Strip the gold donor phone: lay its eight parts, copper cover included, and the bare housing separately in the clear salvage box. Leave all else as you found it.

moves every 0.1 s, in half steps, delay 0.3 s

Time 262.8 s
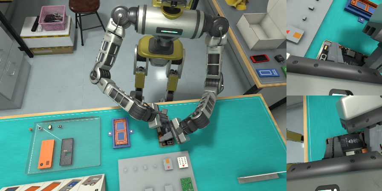C561 R538703330569572511515500401003e451678375 L531707303432569476468501595000e603690376

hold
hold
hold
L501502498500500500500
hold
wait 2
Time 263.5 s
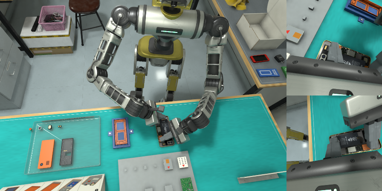C561 R535700330569572511515500401000e449677375 L531707303432569476468501595000e603690376

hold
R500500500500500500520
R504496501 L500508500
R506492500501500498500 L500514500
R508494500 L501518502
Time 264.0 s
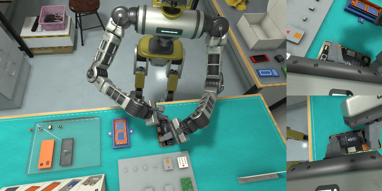C561 R535700330569572511515500401015e449677375 L531707303432569476468501595000e603690376

R506498500 L501520502
R506500500
R505502497
R502512499
R500524500
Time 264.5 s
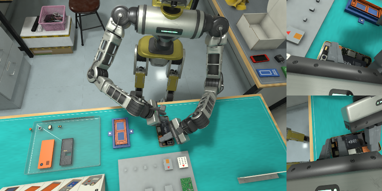C561 R537698331570571511515500401020e450677375 L530707303431568475468502595000e603690376

R500526500
R501524498
R501518498
R501512498
hold
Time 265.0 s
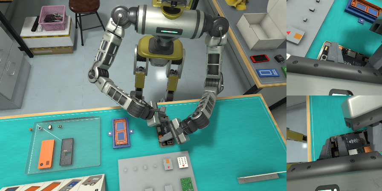C561 R537703331570571511515500401020e450678376 L530707303431568475468502595000e603690376

hold
R499500498500500500480
hold
hold
hold
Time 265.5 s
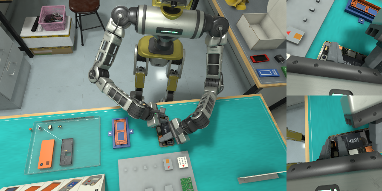C561 R537705331570571511516500401008e450679376 L530707303431568475468502595000e603690376

R500500500
R500496500
R501494498
R501490498
R500488500
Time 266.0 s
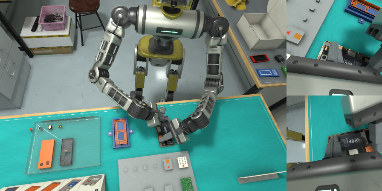C561 R537705331570571511516500401000e450679376 L530707303431568475468502595000e603690376

R494488498
R490488497
R484482497
R480478496
R487486496
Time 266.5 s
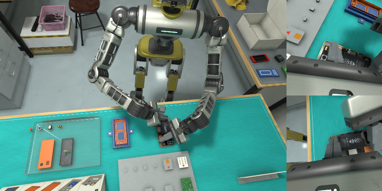C561 R536701330569571511515500401000e449677376 L530707303431568475468502595000e603690376

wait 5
R501502498
hold
hold
hold
R478492498
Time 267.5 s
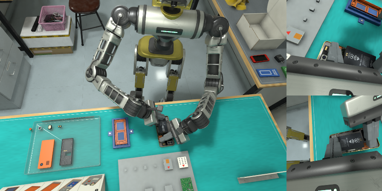C561 R533698330570571511515500401000e447676375 L530707303431568475468502595000e603690376

R453482496500502500500
R437478496500514500500
R430480496501526498500
R432484497501532498500
R440488497500534500500
R445490496500536500500
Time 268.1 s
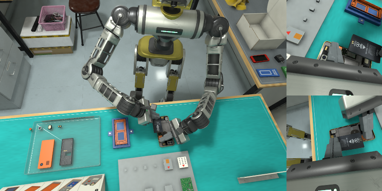C561 R523694330570571506508500400000e437674381 L530707303431568475468502595000e603690376

R445490494500538500500
R443492496500538500500
R443494496500536500500
R443494496500536500500e467486549
R443496496502538501500
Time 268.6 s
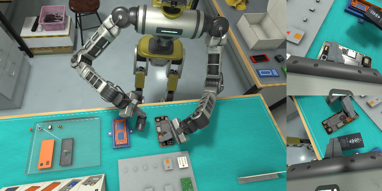C561 R506691329568571481474500404000e424670395 L530707303431568475468502595000e603690376

R443498496502538501500
R441496495500536500500
R441496495500536500500
R443498496500538500500
R443498496500538500500
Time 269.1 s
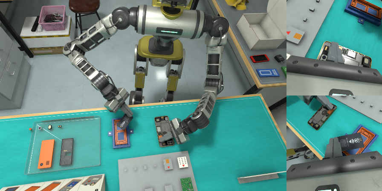C561 R490689328557571458441500419000e415665408 L530707303431568475468502595000e603690376

R441498495500536500500
R441498495500536500500
R440498497500538500500
R440498497500538500500
R442498497500538500500
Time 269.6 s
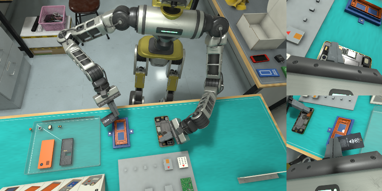C561 R473688327539571441417500445000e409656418 L530707303431568475468502595000e603690376

R440498497500538500500
R438498496502536501500
R432500497502530501500
R432500498500522500500
R459498498500512500500
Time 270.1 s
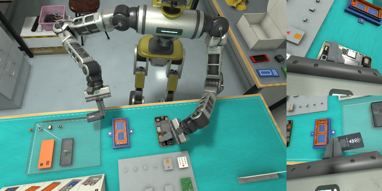C561 R457687326515570431402500478000e406649423 L530707303431568475468502595000e603690376

R486498498
hold
R501502498
hold
hold
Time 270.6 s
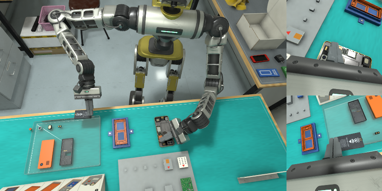C561 R446687326506571429400500492000e405639426 L530707303431568475468502595000e603690376

R501504477
R502506451
R506510425500498500500
R510510405499496502500
R512512395500496500500
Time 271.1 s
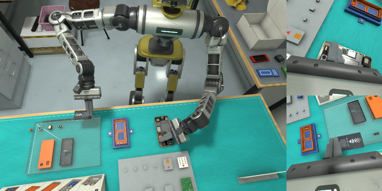C561 R446687323506571429400500492000e407652422 L530707303431568475468502595000e603690376

R510516395500496500500
R510522397500496500500
R509530400
R506540416499498502500
R502548438
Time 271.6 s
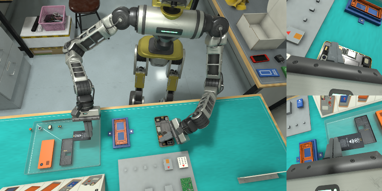C561 R449691296509571430401500488000e421669398 L530707303431568475468502595000e603690376

R498550466
R497548489
R496536499
R496522499
hold
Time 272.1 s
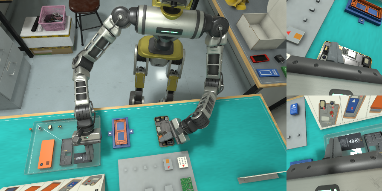C561 R451702279509571430401500486000e431673387 L530707303431568475468502595000e603690376

R500504500500500500513
hold
hold
R498502499
hold
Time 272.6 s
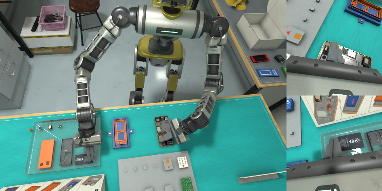C561 R450706279509571430401500486013e431674388 L530707303431568475468502595000e603690376

hold
R502478499 L503504503
R510454501 L502488507
R533450510500494500500 L496480520503500497500
R553458518500486500500 L492478535
R561470518500476500500 L490488547501500496500
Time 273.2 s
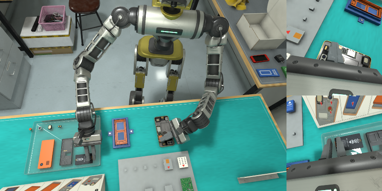C561 R451701279509571430401500487013e430673388 L531706304432569476468501595000e604690376

R562484516500466500500 L491498552503500497500
R559494518501462498500 L492506541502500499500
R559496518501462498505 L495512530e499512523
R558496517500462500500 L497518516
R558498517500460500500 L499522504
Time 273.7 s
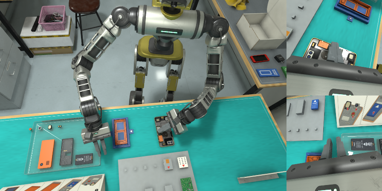C561 R467694284526571434407500462013e429671387 L528703315433571477467500595000e606692380

R558500517500460500500 L500520500
R557502519500462500505 L500516500
R557500519501462498500 L500514500
R558502517501462498500 L500516500
R558502517500462500500 L500518500
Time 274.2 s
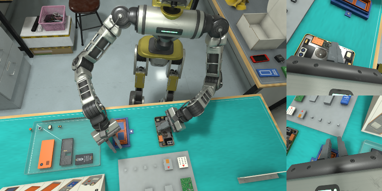C561 R483693290548571448428499431023e432670384 L528707317433570477468500595000e606694383

R556502517500462500506
R556502517500462500500
R555502518500462500500
R555502518500462500500
R556502517500462500508
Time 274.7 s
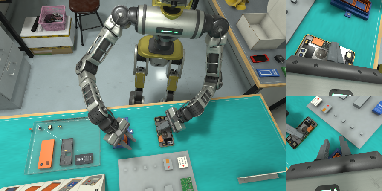C561 R499693295564570470457500410029e438670377 L527707317432570477468500595000e606694383

R556504517500462500500
R555506518500462500500
R557510519502462501500
R557512519502464501500
R556522517500474500500
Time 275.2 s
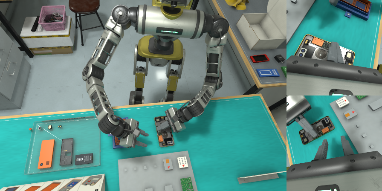C561 R515694300571570495493499400037e449668369 L527707317432569476468500595000e606694383

R554534516500484500500
R542540513500492500500
R531536507
R518526503
R508516500
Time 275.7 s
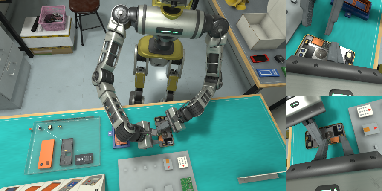C561 R529701305570570511516500401037e460668364 L527707317432569477468500595000e606694383

R502506499
hold
hold
hold
hold
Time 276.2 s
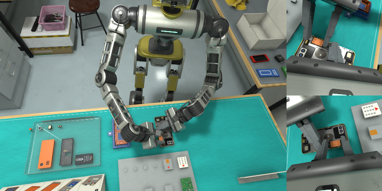C561 R532705306570570511515500401037e462670364 L527707317432569477468500595000e606694383

R500510500
R500518500
R501518498
R501512498
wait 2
R500502500500500500463
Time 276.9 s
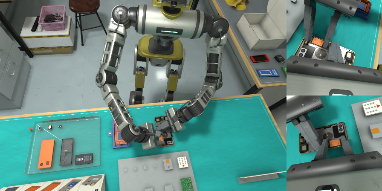C561 R532708306570570511515500401037e462670365 L527707317432569477468500595000e606694383

hold
hold
hold
R498500499
R498496499
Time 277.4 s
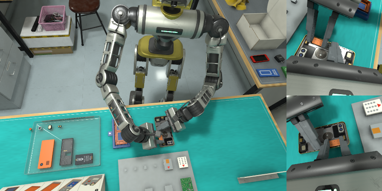C561 R532708306570570510515500401028e462671365 L527707317432569477468500595000e606694383

R499492498
R499484498
R499474498
R492472500e494496498
R486472498e492496500
R488482497
R497494497
hold
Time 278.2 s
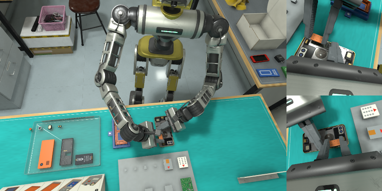C561 R530701306570570511515500401028e461669365 L527707317432569477468500595000e606694383

hold
R479492500
R454482499
R427476499501506498500
R410476500501512498500
R402480500502522501500
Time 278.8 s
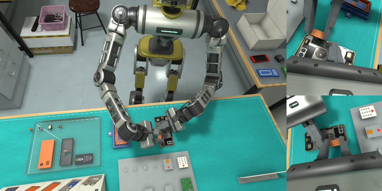C561 R527699306570570510515500401028e457668365 L527707317432569477468500595000e606694383

R404486499502530501500
R407492497501536498500
R409496496501538498500
R409500498500536500500
R409502498500536500500e452502557
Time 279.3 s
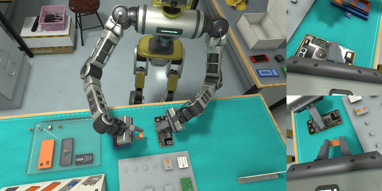C561 R502693306571570497495500400028e438668376 L527707317432569477468500595000e606694383

R409500498500538500500e456500556
R409502498500538500500
R407502497500536500500
R407502497500536500500
R409500498500536500500
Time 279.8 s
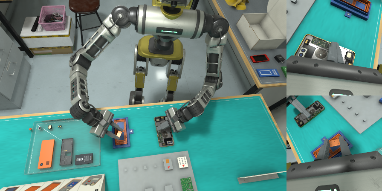C561 R476693305566570471460500408028e424668392 L527707317432569477468500595000e606694383

R409502498500536500500
R407502497500538500500
R407502497500538500500
R409502498500538500500
R406502499500538500500
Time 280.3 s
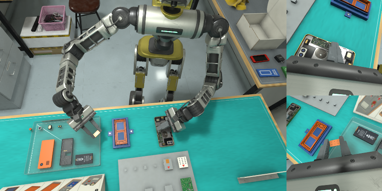C561 R450693305552569450431500428028e415663405 L527707317432569477468500595000e606694383

R406502499500536500500
R406502499500536500500
R407504497498538499500
R406506499498536499500
R404514501500532500500
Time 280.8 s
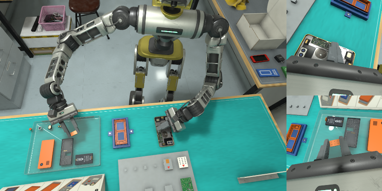C561 R424693305531569435410500457028e410657413 L527707317432569477468500595000e606694383

R406520499500526500500
R427532499499516502500
R454542499
R477546499
R494546498
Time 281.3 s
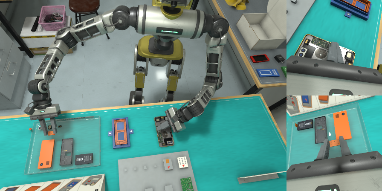C561 R398696305511568428401500485028e410657414 L527707317432569477468500595000e606694383

R501536498
R501522498
R500510500
R502504499502500499510
R502500499502500499507
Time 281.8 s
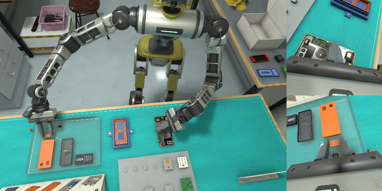C561 R394707305510568427401500487028e412662412 L527707317432569477468500595000e606694383

R501500498500500500500
hold
hold
hold
R500476500e496496505 L504500501
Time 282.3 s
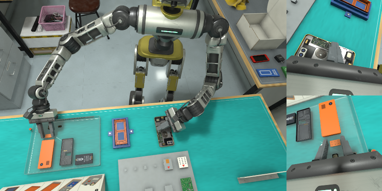C561 R394708305510569428401500487035e413662412 L527707317432569477468500595000e606694383

R504452499 L508484500
R522446502500498500500 L522474496
R547450504500494500500 L537480494
R575464506500484500500 L537502494
R596476508500474500500 L528520496
R602488509502466501500 L516528496
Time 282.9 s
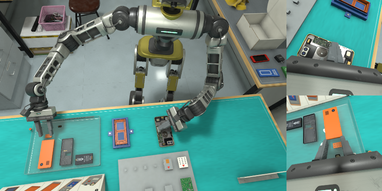C561 R398698305511568428401500485035e410657415 L531704317433571477468500595000e609693382

R600494509502462501500 L504526499
R598498506501462498500 L500520500
R598500508501462498500 L500516500
R598500508500462500500 L500516500
R596500508500462500500 L500518500
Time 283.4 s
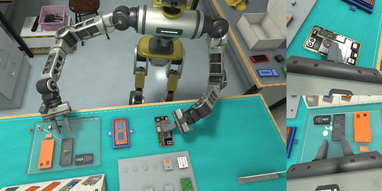C561 R424693307530569434409499458035e410657415 L536709316433571478468500595000e611693385

R596502508502462501500
R596502506502462501495
R598502506500462500500
R598502508500462500500
R595502510502462501500
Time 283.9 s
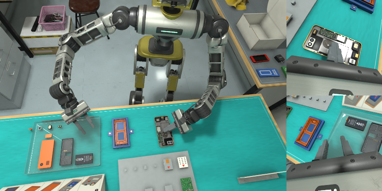C561 R451693310551570450430500429033e414663407 L536709316432570477468500595000e612694385

R596500508502462501500
R596500508502462501500
R596502508500464500500
R596502508500464500500
R595502510501462502500
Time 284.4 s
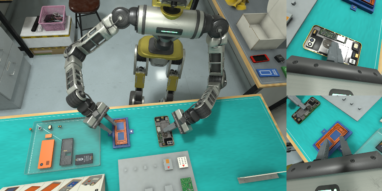C561 R478693313565570472461500408030e423668394 L536709316432570476468500595000e612694385

R593502509499462502500
R594504507500464500500
R596510508500466500500
R596516508500470500500
R579526507500482500500
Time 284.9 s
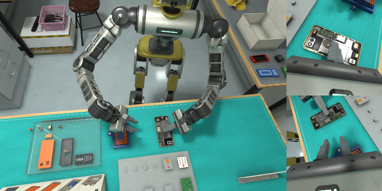C561 R505693315570571497496500400030e437671379 L536709316432570476468500595000e612694385

R562534504500492500500
R543540502 L501518502
R531536501
R518526501e518514503
R508512500500500500500e512510503 Le493504504
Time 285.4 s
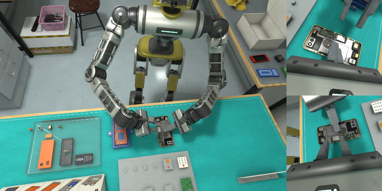C561 R527700318569571511515500401030e451673371 L536709316432570476468500595000e612694385

R502506499
hold
hold
hold
R498510499
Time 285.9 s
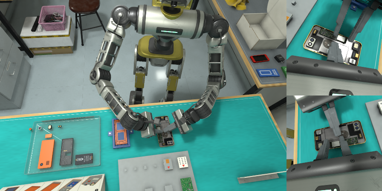C561 R530705318569571511515500401030e453675372 L536709316432569476468500595000e611694385

R498518499
R501518498
R501512498
hold
hold
R501502498500502500469
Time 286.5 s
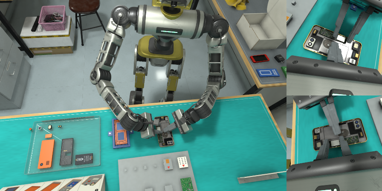C561 R530708318569571511515500401030e454676372 L536709316432569476468500595000e611694385

hold
hold
hold
hold
R500498500
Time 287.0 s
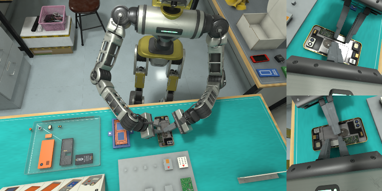C561 R530708318569571510515500401022e453677373 L536709316432569476468500595000e611694385

R500492500
R501484498
R499476498
R490470497
R486470498
R490480499
hold
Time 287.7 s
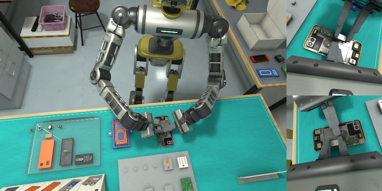C561 R530704318569571510514500401023e452675372 L536709316432569476468500595000e611694385

L501518502
hold
R496500499
R480492498
R455482497
R428474497500506500500
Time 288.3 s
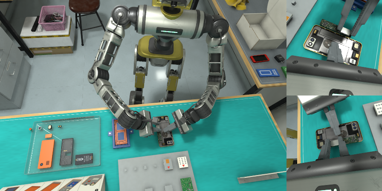C561 R528701318570571510514500401023e451674372 L536709316432569476468500595000e611694385

R407474495500512500500
R395480496502522501500
R391488495502532499500
R391494495501536498500
R391496495500536500500
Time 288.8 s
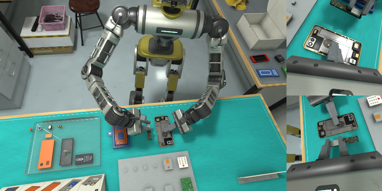C561 R510695317570571505507499400023e437671378 L536709316432569476468500595000e611694385

R391498495500536500500
R390502492500536500500e455486562
R390502492500536500500e462486558
R391502495500536500500
R391502495500538500500
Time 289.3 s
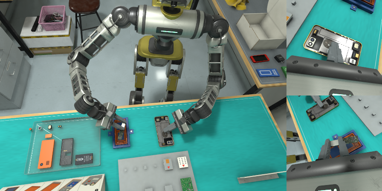C561 R479693316568571481473500404023e421667396 L536709316432569476468500595000e611694385

R389502494500538500500
R387502494500536500500
R389506494500536500500
R391512495500534500500
R397518494500528500500
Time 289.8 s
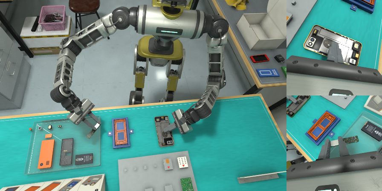C561 R448693314557571458441500419023e412660410 L536709316432569476468500595000e611694385

R418530496500518500500
R444540498
R471548498502502501500
R492546498
R501536498
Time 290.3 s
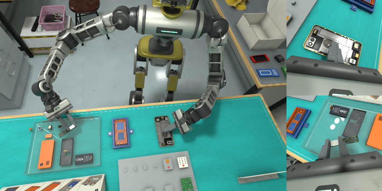C561 R422698313545570445423500436023e411659414 L536709316432569476468500595000e611694385

R500522500
R500510500
R501504498500500500510
R501502498500500500507
hold
